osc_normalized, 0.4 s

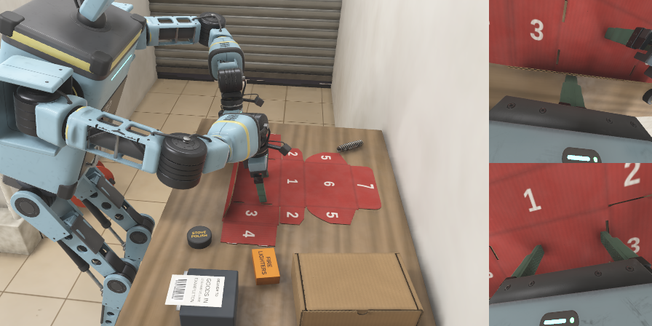R 549 -46 16, 18 0 -98, -2 -100 0, 109. L 453 97 65, 11 -23 -97, -4 -97 22, 0. Base. Camera 560 -1042 799, -6 82 -58, 100 7 1

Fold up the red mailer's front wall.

[0.000, 0.000, 0.000, 0.000, 0.000, 0.000, -1.00, -0.318, 0.376, -0.091, 0.114, -0.064, 0.012, 1.00, 0.000, 0.000, 0.000]
